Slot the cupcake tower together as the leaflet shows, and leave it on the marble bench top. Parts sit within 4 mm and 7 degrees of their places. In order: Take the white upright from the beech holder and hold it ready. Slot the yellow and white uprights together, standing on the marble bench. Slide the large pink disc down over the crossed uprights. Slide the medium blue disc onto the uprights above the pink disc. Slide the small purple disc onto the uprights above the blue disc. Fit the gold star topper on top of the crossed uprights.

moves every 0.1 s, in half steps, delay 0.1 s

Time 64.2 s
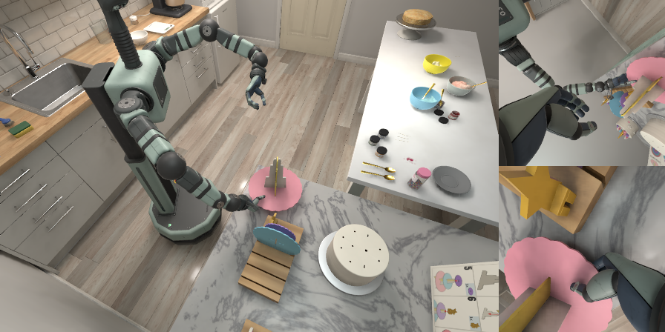C552 R508746396570517569494598481000t513533603i517543606m503543605r489542603e432655373 L507667461548539421588481544019t513477605i518445605m504445605r489444602e452623537

Rt500508497i500494497m500499499r500499499
Rt500499500i500501500m500501500r500501500
hold
Ri499501500m500501500r500501500
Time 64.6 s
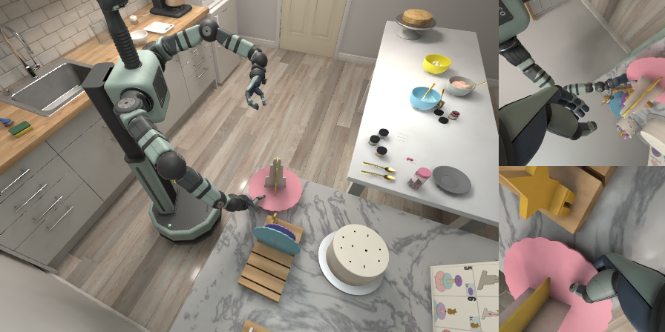C552 R508746396570518569494598481002t513530604i518544606m503544605r489543603e432655373 L507667461548539421588481544019t513477605i518445605m504445605r489444602e452623537

Rt500500499m500502500r500502500
Rt500499499i500503500m500504500r500504500
Rt500495500i500507500m500507501r500507500
Rt500495501i500507500r500507500
Rr500506500
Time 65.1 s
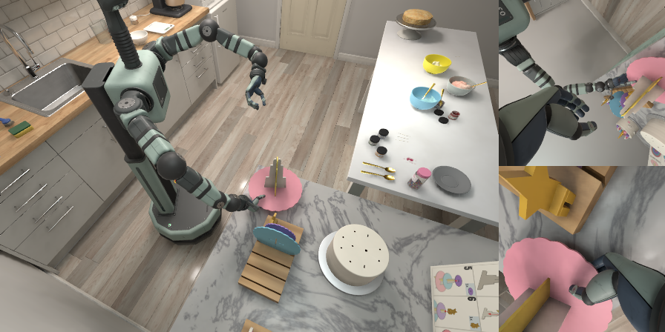C552 R508746396570518569494598481008t512528603i517547606m503548605r489547602e433655373 L507667461548539421588481544019t513477605i518445605m504445605r489444602e452623537

R493496498t500500501
R476496481t500502500m500501500
R455496462
R444496451
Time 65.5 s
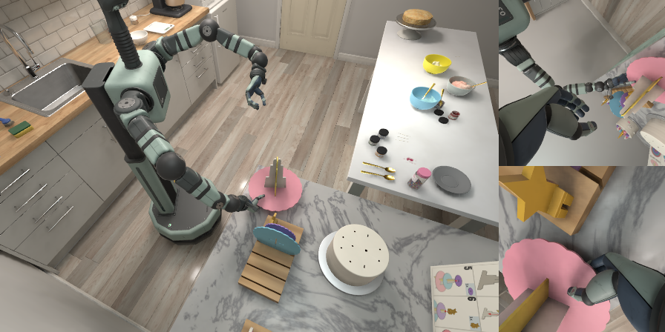C552 R506746394570518569494598481015t512525605i517552606m503552606r489553602e431655372 L507667461548539421588481544019t513477605i518445605m504445605r489444602e452623537

R445494449
R452486454494500502500
R459474463487500503500
R475456479477500506500
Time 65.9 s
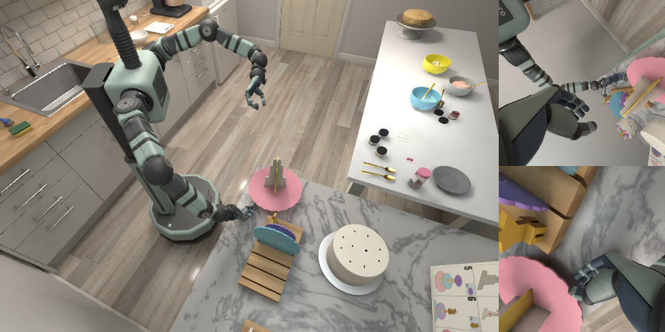C552 R496745383570519569493598480014t512526604i517552606m503552605r489553602e423652366 L507667461548539421588481544019t513477605i518445605m504445605r489444602e452623537

R485442491469502510500e464442485
R493426501461502512500e461442488
R495412507453500515500e481430502
R500404503447500518500
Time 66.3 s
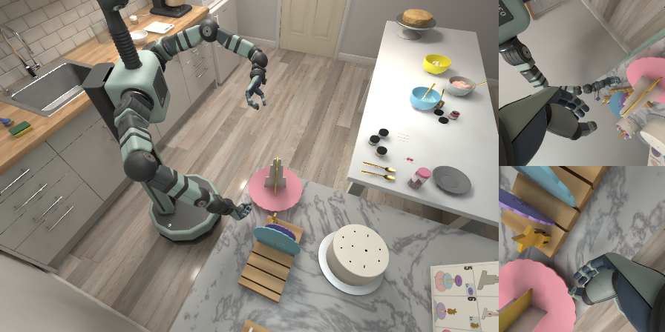C552 R492735380569537562487591460014t512526604i517552606m503552605r489553602e414640363 L507667461548539421588481544019t513477605i518445605m504445605r489444602e452623538

R503406495444502517500
R511420478446502516500
R518438459446502516500
R523454442446502516500
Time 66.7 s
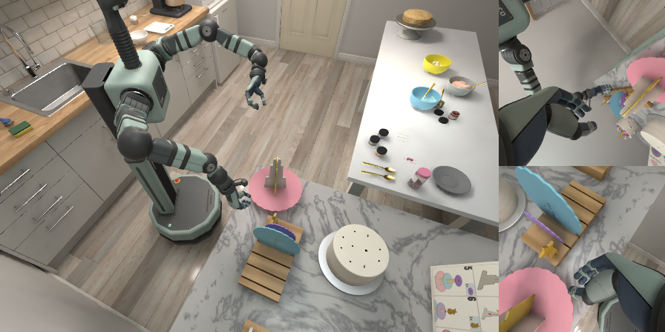C552 R493717378563566541477566429014t512526604i517552606m503552605r489553602e418621370 L507667461548539421588481544019t513477605i518445605m504445605r489444602e452623537

R526464431446502516500
R528470427446502516500
R528472427446502516500
R528472427446502516500
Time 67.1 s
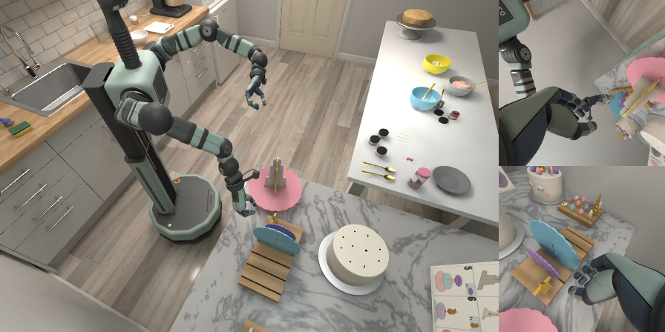C552 R498710362554584511470531410014t512526604i517552606m503552605r489553602e433614384 L507667461548539421588481544019t513477605i518445605m504445605r489444602e452623537

R528472427446502516500
R521478447458502512500
R508488475478500505500
hold
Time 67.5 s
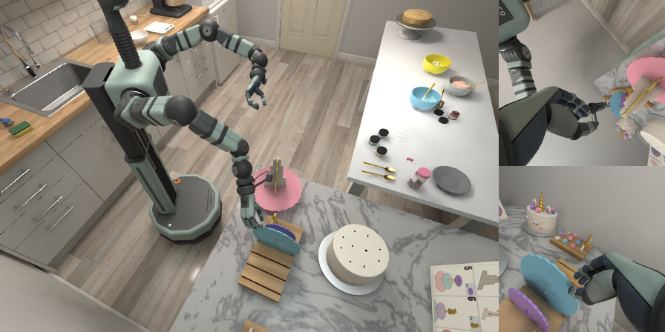C552 R504706347544587479468493406014t512526604i517552606m503552605r489553602e445619397 L507667461548539421588481544019t513477605i518445605m504445605r489444602e452623537

hold
hold
hold
hold
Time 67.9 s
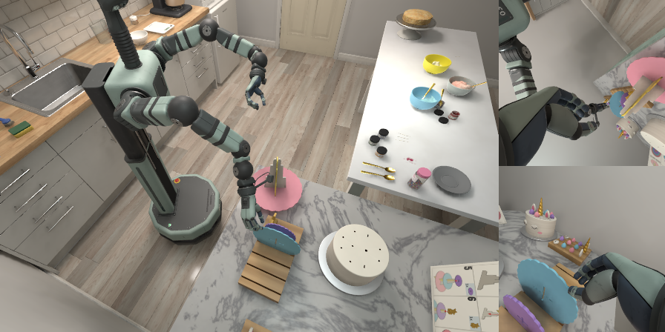C552 R504705345544587476468490406014t512526604i517552606m503552605r489553602e446620398 L507667461548539421588481544019t513477605i518445605m504445605r489444602e452623537

R501500504
hold
hold
hold
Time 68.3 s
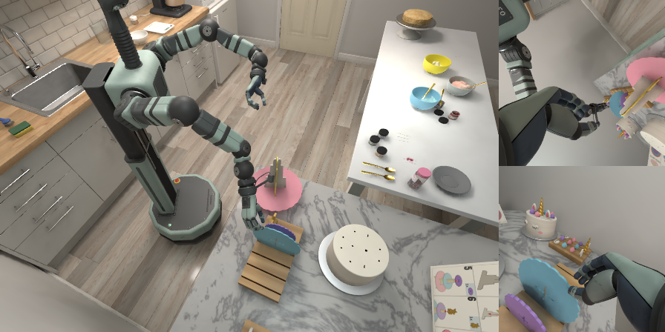C552 R504706346544587476468490406014t512526604i517552606m503552605r489553602e446620398 L507667461548539421588481544019t513477605i518445605m504445605r489444602e452623537

R511528494t500497500i500503500m500503500r500503500
R527558486502500499500t500496500i500504500m500504500r500504500
R531568485
R527554488
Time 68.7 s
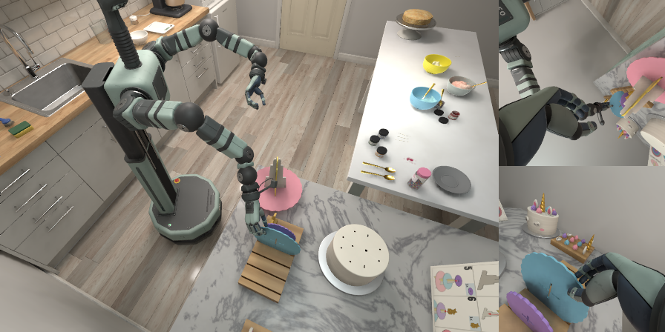C552 R508714343544587477468491406020t512523604i517555606m503555605r489556602e449627398 L507667461548539421588481544019t513477605i518445605m504445605r489444602e452623537

R515528496
R501506502
R495496504
hold
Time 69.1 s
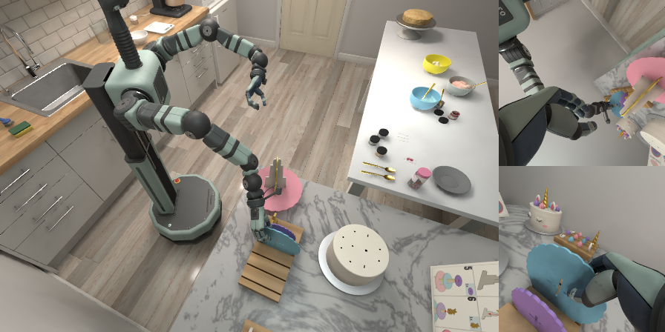C552 R511720342544587477468491406021t512522604i517556606m503556606r489557603e452636399 L507667461548539421588481544019t513477605i518445605m504445605r489444602e452623537

hold
hold
R497498500
hold
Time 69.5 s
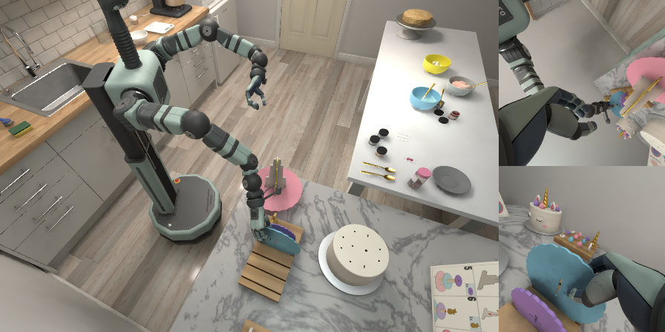C552 R511720342544587477468491406021t512522604i517556606m503556606r489557603e452636399 L507667461548539421588481544019t513477605i518445605m504445605r489444602e452623537

hold
R496496501
hold
hold
Rt500503501i500495500m500496500r500495500
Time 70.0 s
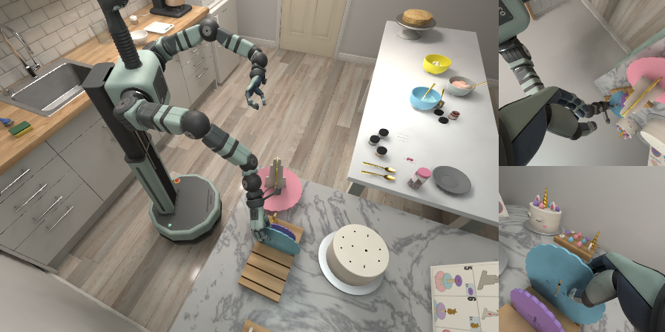C552 R511720342544587477468491406021t512522604i517556606m503556606r489557603e452636399 L507667461548539421588481544019t513477605i518445605m504445605r489444602e452623537

Rt500505501i500494500m500494500r500494500
Rt500505500i500493500m500494500r500494500
Rt500507500i500493500m500494500r500494500
Rt500507500i500493500m500494500r500494500
